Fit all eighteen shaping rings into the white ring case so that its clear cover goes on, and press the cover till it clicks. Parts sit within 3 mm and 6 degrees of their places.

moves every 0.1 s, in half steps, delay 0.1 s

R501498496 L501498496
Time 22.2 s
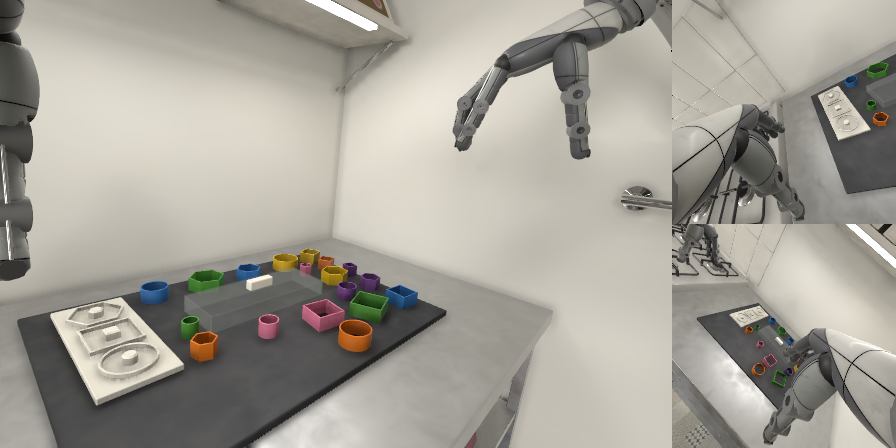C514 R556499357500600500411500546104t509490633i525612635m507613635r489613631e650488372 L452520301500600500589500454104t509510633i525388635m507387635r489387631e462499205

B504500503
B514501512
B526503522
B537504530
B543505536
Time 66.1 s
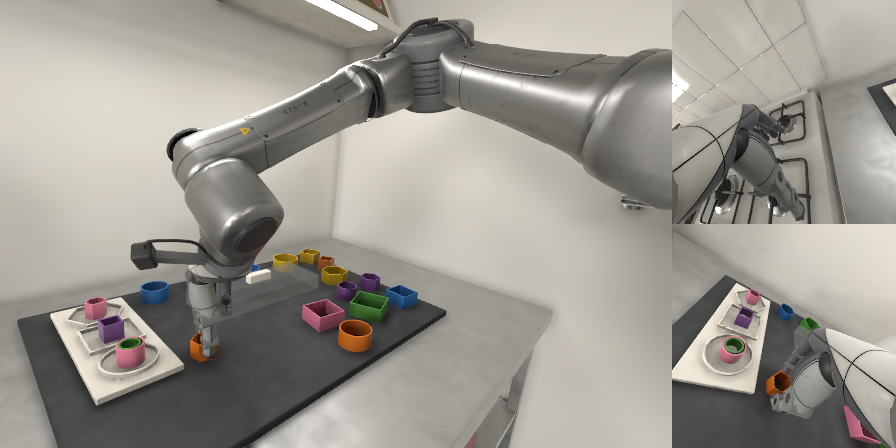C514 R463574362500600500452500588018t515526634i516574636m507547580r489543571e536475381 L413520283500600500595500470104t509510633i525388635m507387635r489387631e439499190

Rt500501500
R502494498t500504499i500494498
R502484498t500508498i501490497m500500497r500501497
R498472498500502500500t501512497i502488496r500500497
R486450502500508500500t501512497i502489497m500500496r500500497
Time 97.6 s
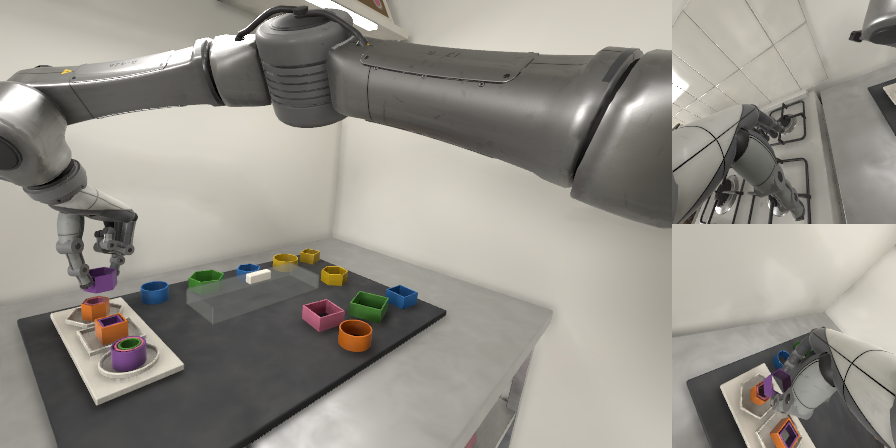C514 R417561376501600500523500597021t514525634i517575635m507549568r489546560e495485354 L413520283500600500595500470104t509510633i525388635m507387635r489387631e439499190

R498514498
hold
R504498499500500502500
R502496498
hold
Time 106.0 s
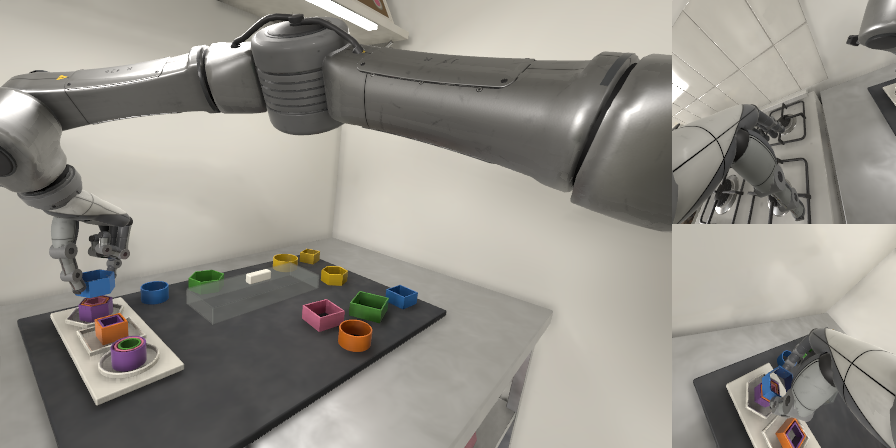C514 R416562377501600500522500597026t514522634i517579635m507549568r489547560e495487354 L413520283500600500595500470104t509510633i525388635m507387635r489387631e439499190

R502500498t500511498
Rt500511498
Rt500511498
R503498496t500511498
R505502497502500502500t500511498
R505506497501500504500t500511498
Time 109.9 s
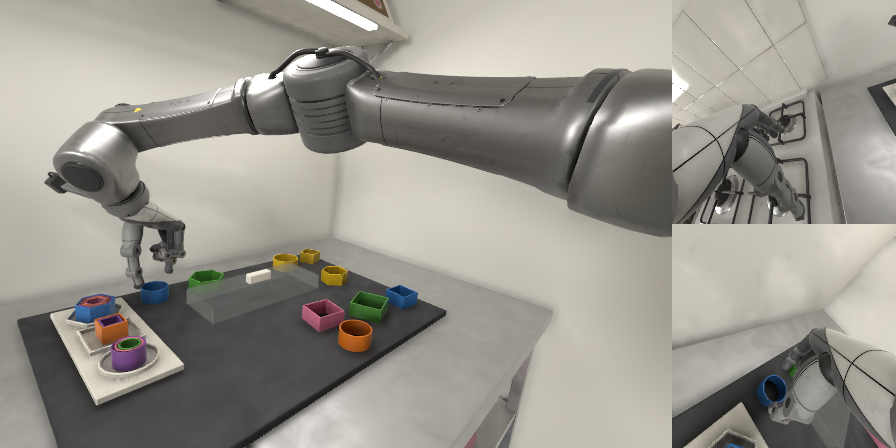C514 R426568400500600500529500596036t513515634i516587635m507547580r489544571e503491364 L413520283500600500595500470104t509510633i525388635m507387635r489387631e439499190

R507514495498502498500
R505522495
R503522496500500500500i500498500
R503516496t501503500i500495500
R503510496t501507500
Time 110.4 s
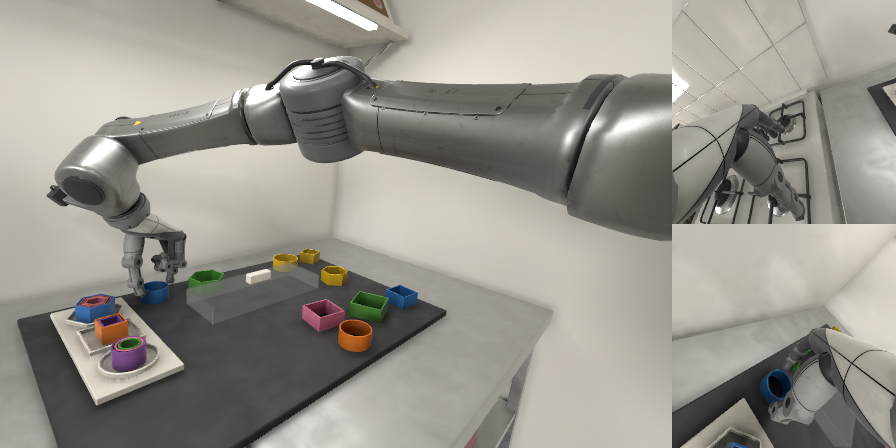C514 R427573400500600500530500595034t513515634i516585635m507547580r489544571e502494363 L413520283500600500595500470104t509510633i525388635m507387635r489387631e439499190

Rt502509500i500495500
Rt501502500i500495500
Rt500502500i500496500
R502494498t500501500i500498500
R502486498t500506499i500495499m500500498r500500498e492496490
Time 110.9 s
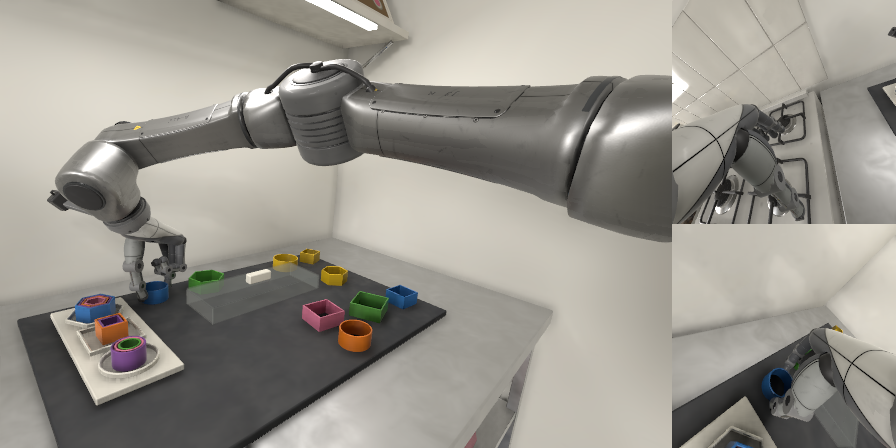C514 R427574400500600500530500595026t514521634i516579635m507547580r489544571e502494363 L413520283500600500595500470104t509510633i525388635m507387635r489387631e439499190

R503472494t501511498i501491498m500500496r500500497
R505450483t500510498i501491498r500500497
R511438470t501512498i501489498m500500497r500500497
R522444445t501511498m500500497r500500497
R530462420t500511498m500500497r500500497
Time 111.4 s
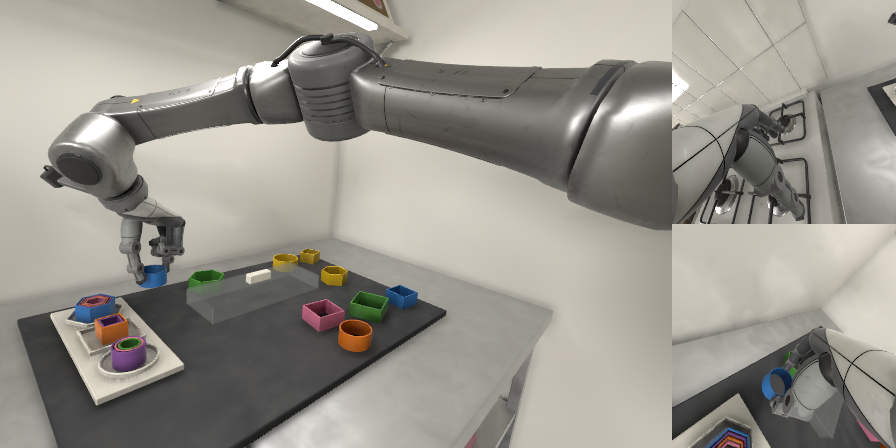C514 R428564396500600500530500595024t514523634i516579635m507547575r489544567e504487364 L413520283500600500595500470104t509510633i525388635m507387635r489387631e439499190

R532480408t500511498m500500497r500501497
R533492404t500511498m500500497r500501497
R533498402t500511498m500500497r500501497
R533500402t500511498m500500497
R533500406t500511498m500501498r500501498
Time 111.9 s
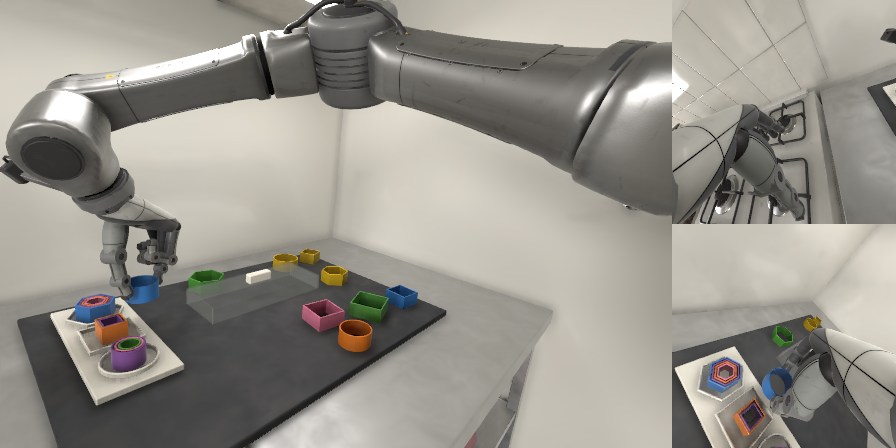C514 R438560368499600500530500595024t514523634i516579635m507547570r489545562e508476364 L413520283500600500595500470104t509510633i525388635m507387635r489387631e439499190

R531500414t500511498m500501498
R525502429t500511498m500501499r499502499
R518506444t500511498m500501499
R512510466t500511498
R507512483t500511498
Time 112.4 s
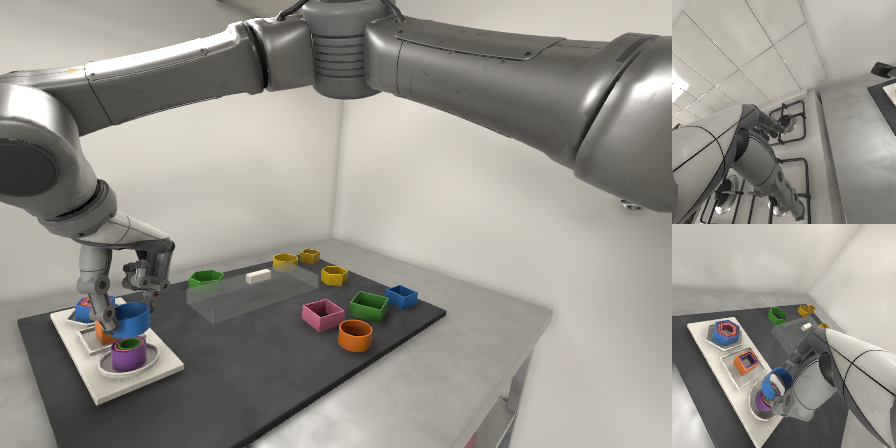C514 R443561352500600500530500595025t514523634i516579635m507548568r488547560e506475362 L413520283500600500595500470104t509510633i525388635m507387635r489387631e439499190

R503506492t500511498
Rt500511498
Rt500511498
Rt500511498
R502498498t500511498
R503504496500500502500t500511498
R505508495499500504500t500511498
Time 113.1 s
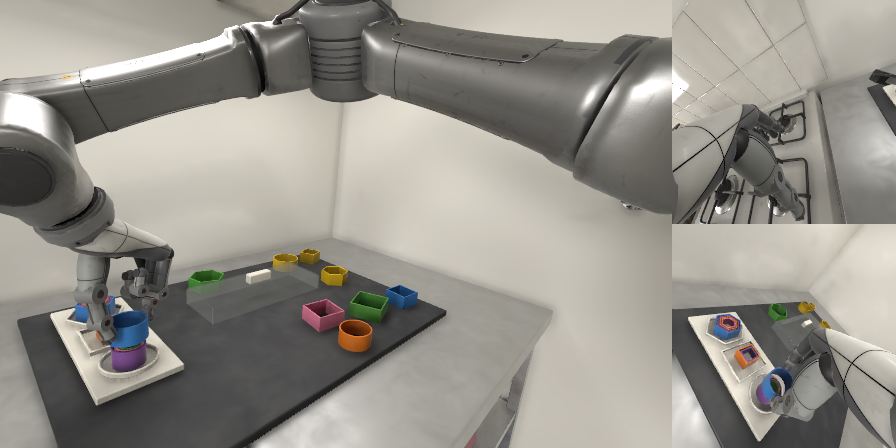C514 R444563351500600500530500595025t514523634i516579635m507549568r488547560e506476362 L413520283500600500595500470104t509510633i525388635m507387635r489387631e439499190

R505512497t500511498
R502514498t500511498
R502520498t500511498
R502524498t500511498
R502520498t500511498e489508492
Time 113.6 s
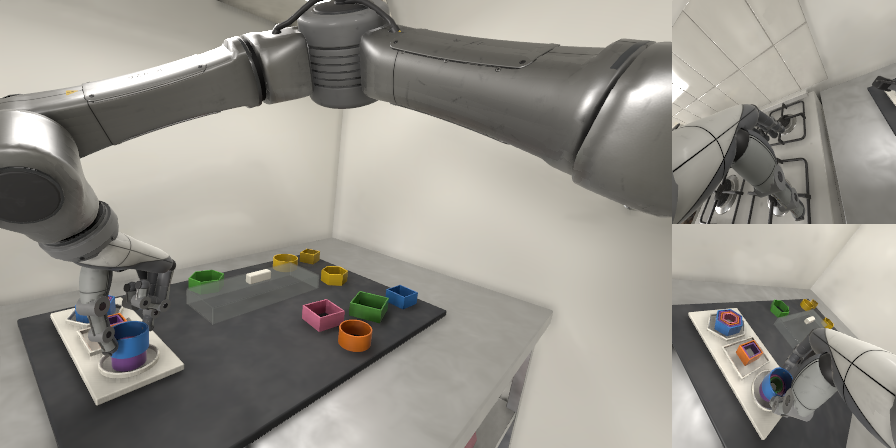C514 R444568351499600499530501595025t514523634i516579635m507549568r488547560e505479362 L413520283500600500595500470104t509510633i525388635m507387635r489387631e439499190

R502514498t500511498e491504492
Rt500511498e494508497
Rt500511498
Rt499511498
Rt499511498
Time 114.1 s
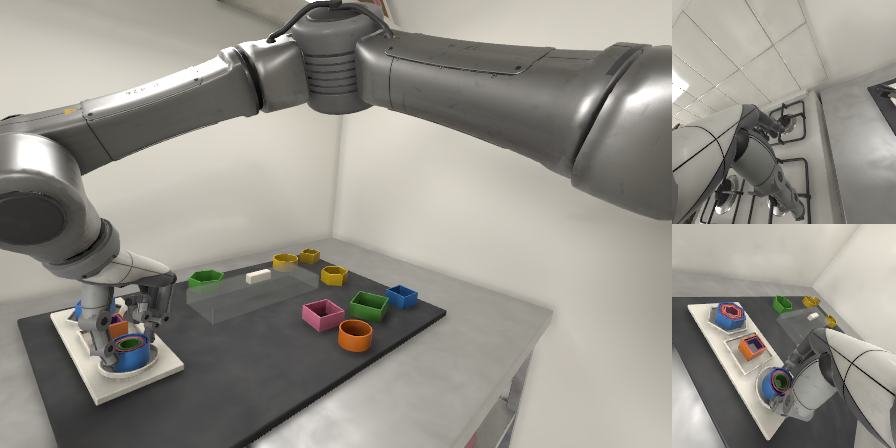C514 R444571351499600499530501595025t514523634i516579635m507549568r488547560e504479362 L413520283500600500595500470104t509510633i525388635m507387635r489387631e439499190

Rt499508499i501492499
R500500498t500503500i501497500
R500502498t500499500i500501500
hold
Rt500499500i500501500
R502498498i500501500
R502496498t500497500i500503500
R502484498t499494500i500506500m500499504r500498503
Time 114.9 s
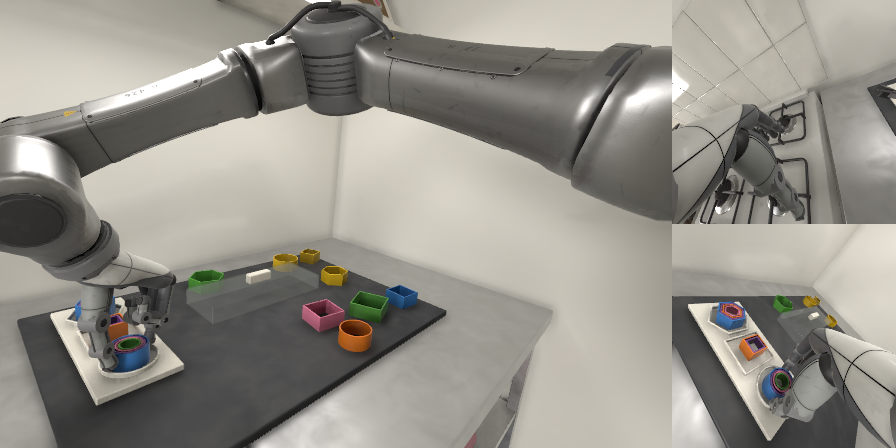C514 R444571351499600499530501595029t514520634i516581635m507549568r488547560e504480362 L413520283500600500595500470104t509510633i525388635m507387635r489387631e439499190

R504470501m500499506r501497507
R510450514m500500506r501497507
R516438533t500502500i500498500m500499509r500499508
R526452561t500505500i500496500m500499506r500500504
R538476586500502500500t501510499i501492499m500500501r500501500
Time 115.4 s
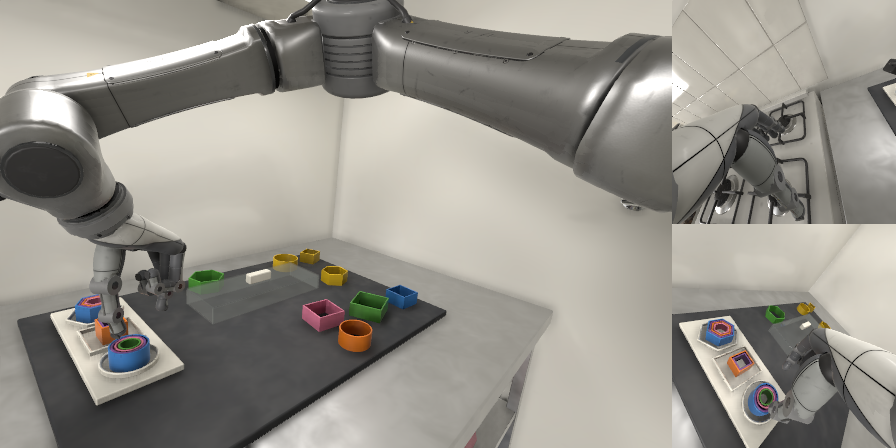C514 R446560356498600499530501595034t513516634i516585635m507547578r489544570e509474364 L413520283500600500595500470104t509510633i525388635m507387635r489387631e439499190

R542492597t500499500i500500501m500500501r500500501
R542496599t500498500i500502500
R544498599502502498500
R544498597e548500527
R542496597502502500500
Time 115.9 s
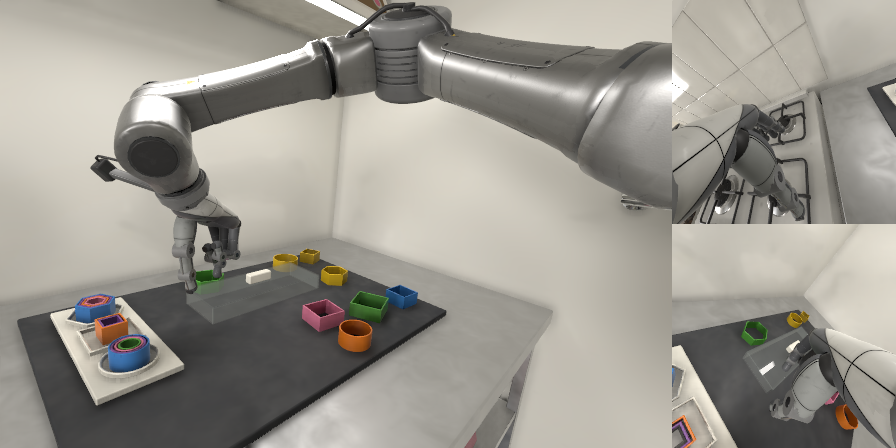C514 R459559386499600499531501595031t513518634i517583635m507547580r489544571e529473377 L413520283500600500595500470104t509510633i525388635m507387635r489387631e439499190

R540494596
R542498597502502500500
R544498597
R544498597502502500500
R542496597502502500500
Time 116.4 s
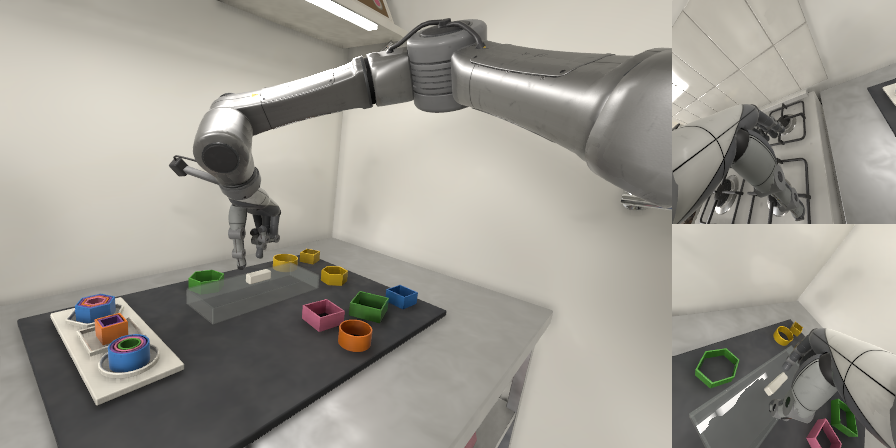C514 R469559411499600499533501594031t513518634i517583635m507547580r489544571e541474382 L413520283500600500595500470104t509510633i525388635m507387635r489387631e439499190

R542496597502502500500
R542496597502502500500
R542496597502502500500e509512506
R542498597502502500500
R540496594502502500500
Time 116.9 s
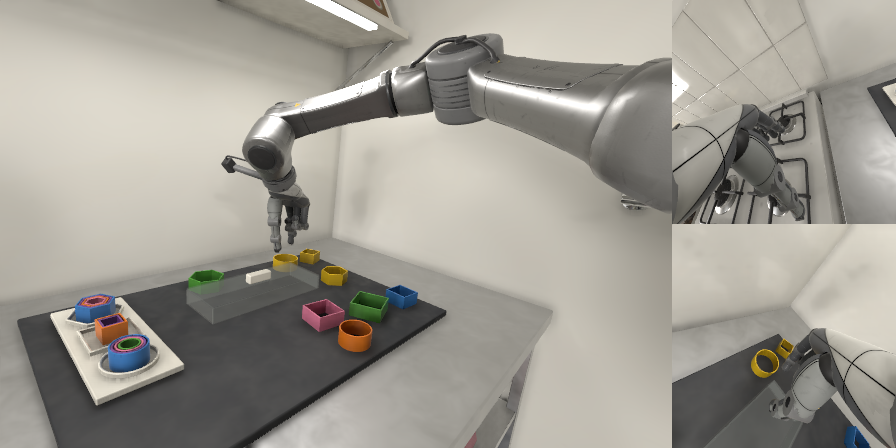C514 R481559442500600499535501594031t513518634i517583635m507547580r489544571e549478386 L413520283500600500595500470104t509510633i525388635m507387635r489387631e439499190

R540498594
R539504592
R536512585502502500500
R528526562
R518534538
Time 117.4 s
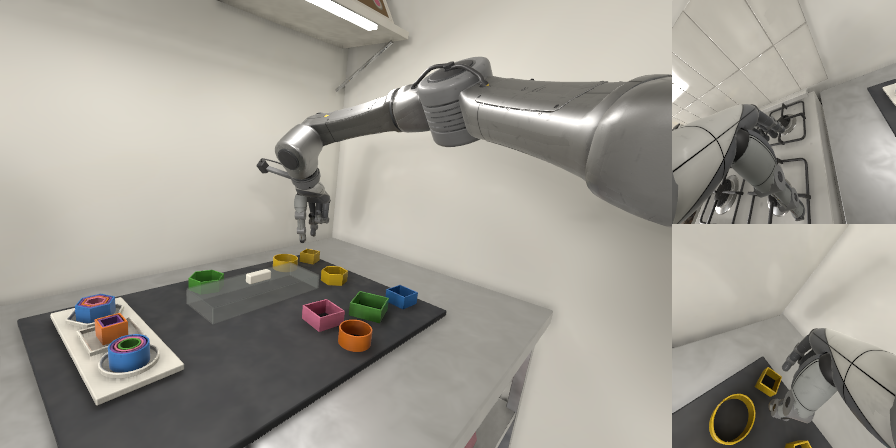C514 R491562466501600499536501593031t513518634i517583635m507547580r489544571e547487387 L413520283500600500595500470104t509510633i525388635m507387635r489387631e439499190

R507530517
R502520502
R501508496
hold
hold
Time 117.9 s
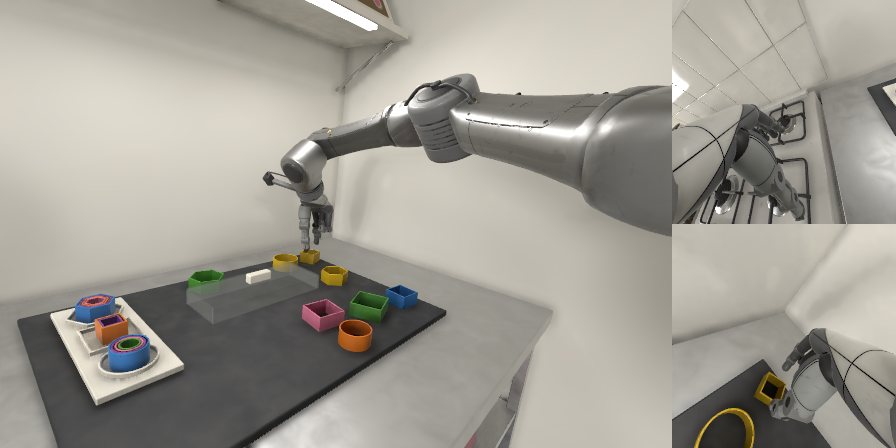C514 R492568469501600500536500593031t513518634i517583635m507547580r489544571e546491388 L413520283500600500595500470104t509510633i525388635m507387635r489387631e439499190

hold
hold
hold
R499496496
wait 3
R505504495
R505514495
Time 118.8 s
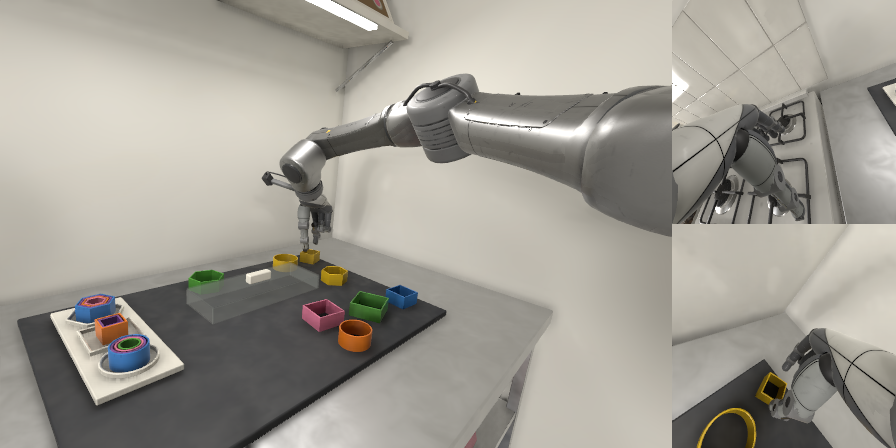C514 R492568469500600500536500593031t513518634i517583635m507547580r489544571e545491388 L413520283500600500595500470104t509510633i525388635m507387635r489387631e439499190

R505520495502500502500
R503522496t500502500
R503516496t501505500i500496500
R501510496500500500500i500492500
Rt501504500i500491500
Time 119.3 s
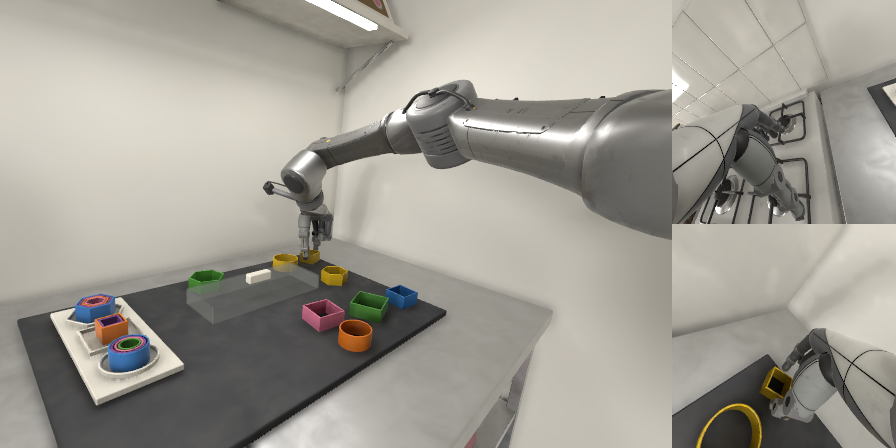C514 R492573468499600500536500593028t514521634i517583635m507547580r489544571e545493388 L413520283500600500595500470104t509510633i525388635m507387635r489387631e439499190

Rt501503500i500496500
Rt500499500i500500501
R503494496t500503500i500498500r500500499
R503484496t500507499i500493499m500500497r500500497
R501468496t501512498i501487497
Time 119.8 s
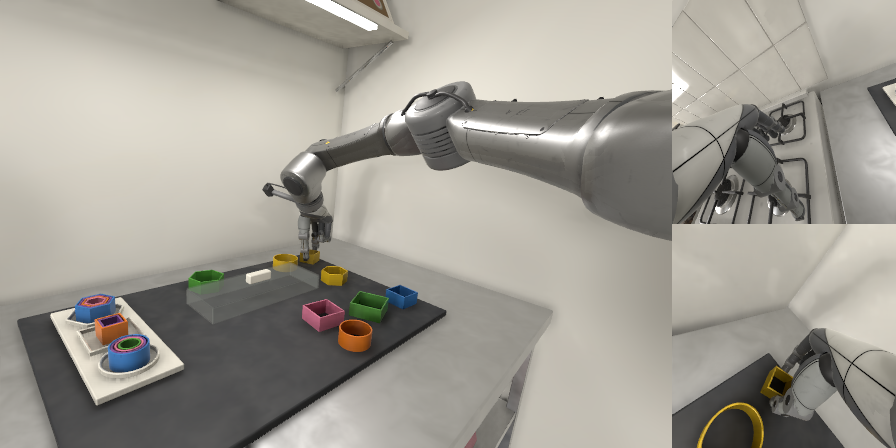C514 R492574468500600500536500593022t514524634i517576636m507547580r489544571e545493388 L413520283500600500595500470104t509510633i525388635m507387635r489387631e439499190

R496442489t500511498m500500496r500500497
R490424476500502500500t501512498m500500497r500500497
R476430451500506500500t501512498m500500497r500500497
R460446428500508500500t501512498m500500497r500500497
R452470414500508498500t501512498m500500497r500501497e470470487
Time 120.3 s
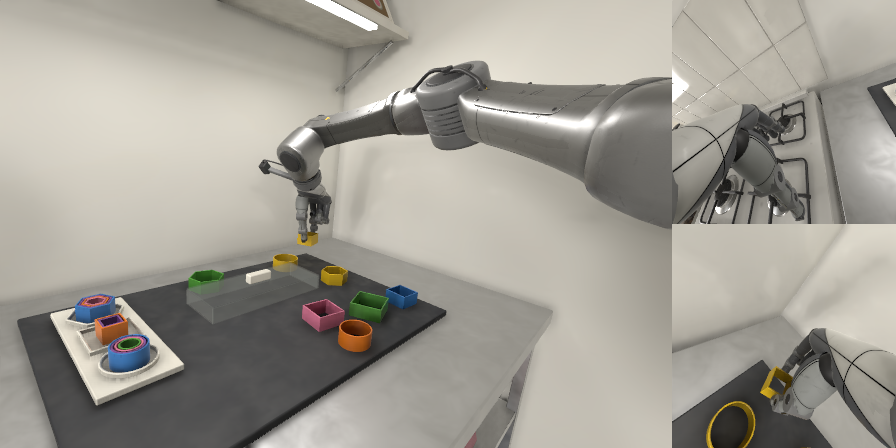C514 R489560463499600501538500592020t514525634i516575635m507547575r489544566e548485387 L413520283500600500595500470104t509510633i525388635m507387635r489387631e439499190

R449488408498508498500t500512498m500500497r500501497
R446496405498510500500t500512498m500500497r500501497
R446498405498510500500t500512498m500501497
R448498406498510498500t500512497r500501498
R448500404498510498500t500512497m500501498
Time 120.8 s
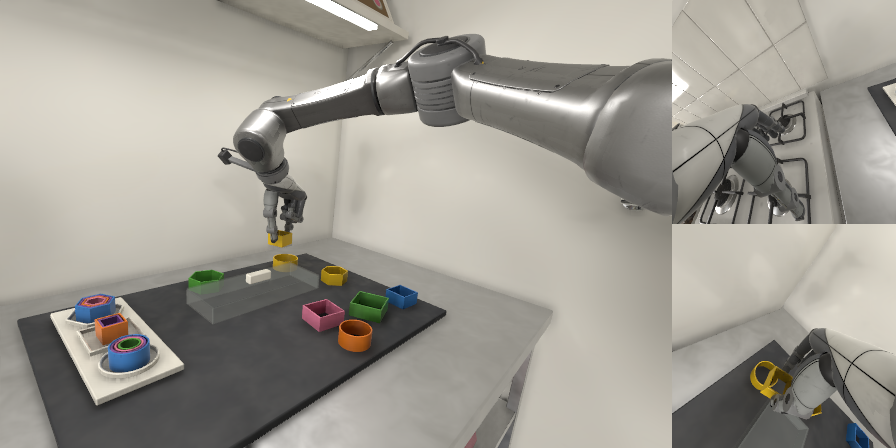C514 R475556439499600501546500589020t514525634i516575635m507547569r489545561e541478384 L413520283500600500595500470104t509510633i525388635m507387635r489387631e439499190

R446500403498508500500t500512497m500501499r500501499
R446498403498508500500t500512498
R448498406498510500500t500512498
R448498406500510500500t500512498
R448498406500510500500t500512498e429504463
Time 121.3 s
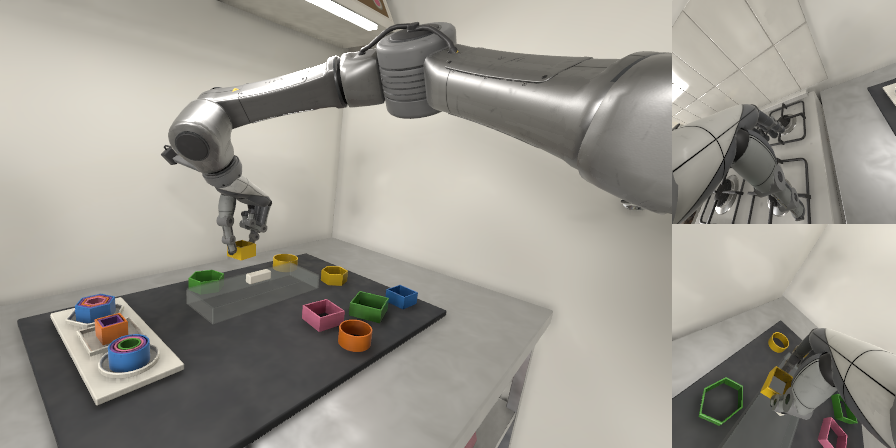C514 R460556414499600500553500585021t514525634i516575635m507549568r489546560e529477378 L413520283500600500595500470104t509510633i525388635m507387635r489387631e439499190

R448498406498510500500t500512498e428504459
R448498406498508500500t500512497
R447498407500508500500t500512497
R447498407500510500500t500512497
R449498408498508500500t500512498
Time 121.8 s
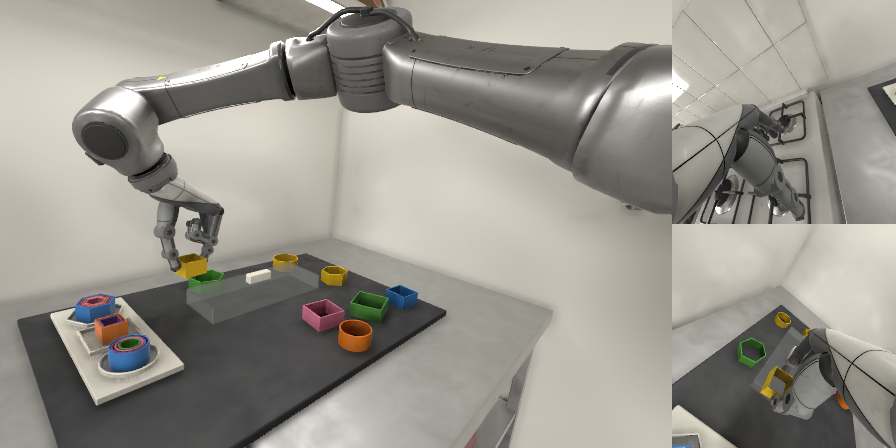C514 R445556389499600501561500579021t514525634i516575635m507549568r489546560e512478368 L413520283500600500595500470104t509510633i525388635m507387635r489387631e439499190

R453502410498508500500t500512498
R456508417500508500500t500512498
R465518435500506500500t500512498
R475526455500504500500t500512498
R488524476t500512497
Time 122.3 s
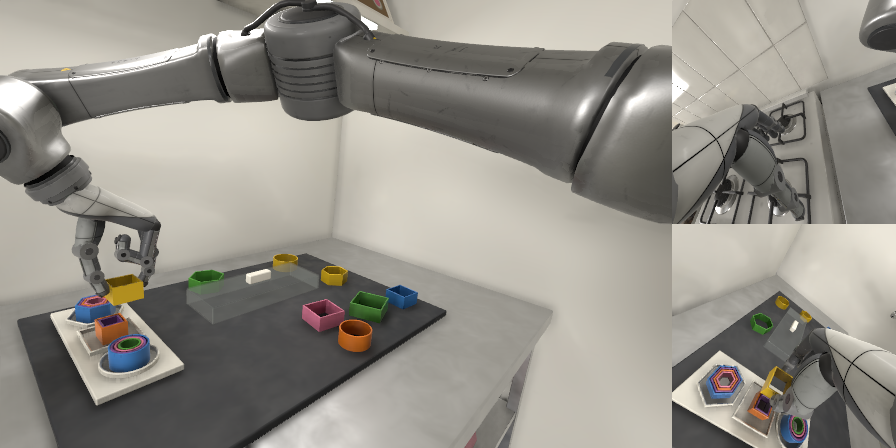C514 R432558367500600500567500575021t514525634i516575635m507549568r489546560e497483355 L413520283500600500595500470104t509510633i525388635m507387635r489387631e439499190

R498518489t500512497
Rt499512497
Rt499512498
Rt499512498
Rt499512498
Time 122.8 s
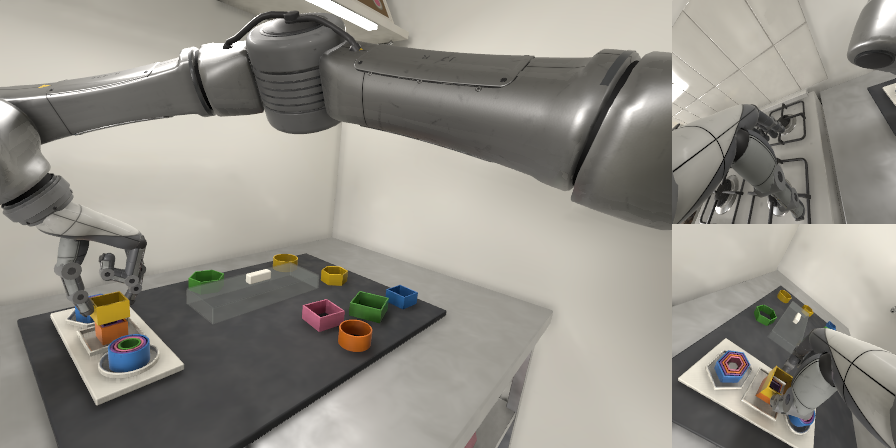C514 R430563363500600500567500574021t514525634i516575635m507549568r489546560e494486353 L413520283500600500595500470104t509510633i525388635m507387635r489387631e439499190

Rt499512498
R502498498t499512497
R504500499t499512497
Rt499512497
Rt499512498
Rt499512498
Rt499512498
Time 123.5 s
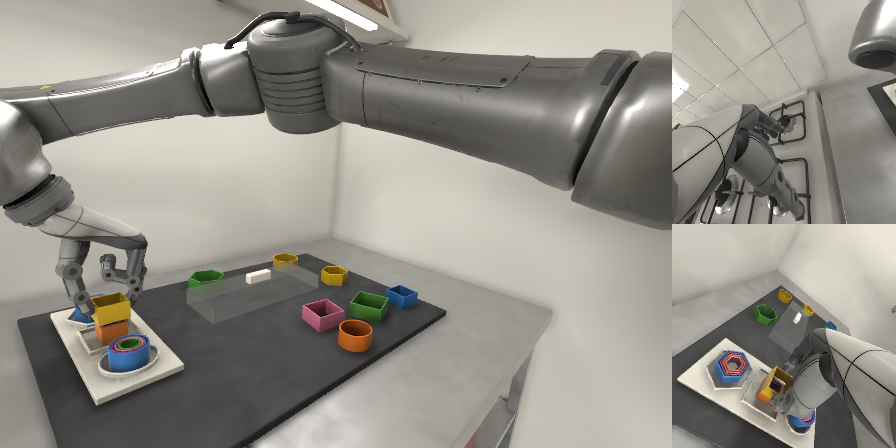C514 R430563364500600500567500574021t514525634i516575635m507549568r489546560e494486353 L413520283500600500595500470104t509510633i525388635m507387635r489387631e439499190

Rt499512497
R502500500500502502500t499512497
R502502500502502502500t499512497
R502506498502502502500t499512498
R503510496t499512498
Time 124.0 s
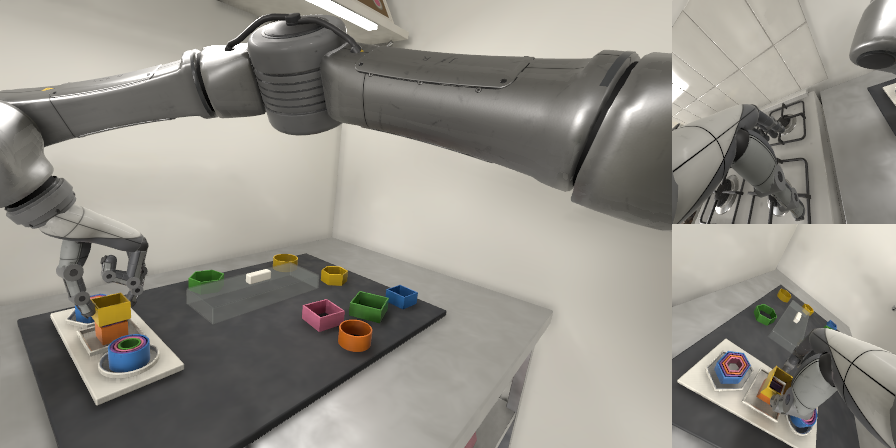C514 R430564364499600501568500573021t514525634i516575635m507549568r489546560e495486353 L413520283500600500595500470104t509510633i525388635m507387635r489387631e439499190

R502516498t498512498
R502522498t498512497i502489498
R502522498t498512497
R502518498t498512497
R503510496t498511497
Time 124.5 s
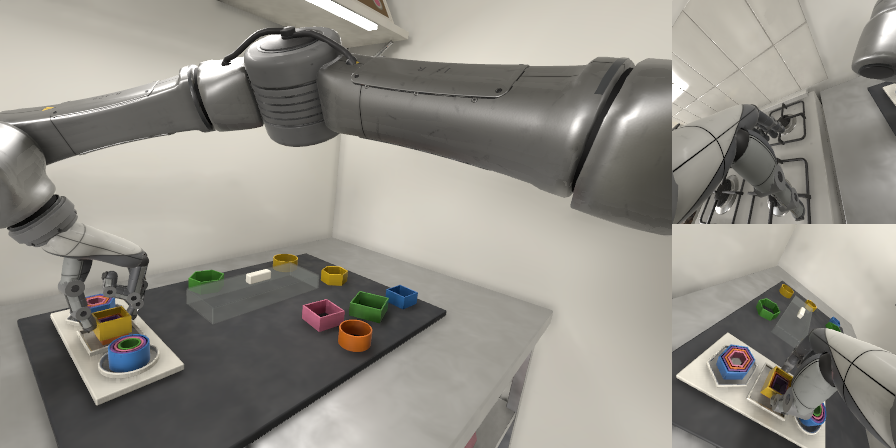C514 R430570364499600501568500573021t514525634i517575636m507549568r489546560e494489353 L413520283500600500595500470104t509510633i525388635m507387635r489387631e439499190

R503502496t498511497
Rt498511497
Rt498512498
Rt498512498
R502498498t499506499i500494499
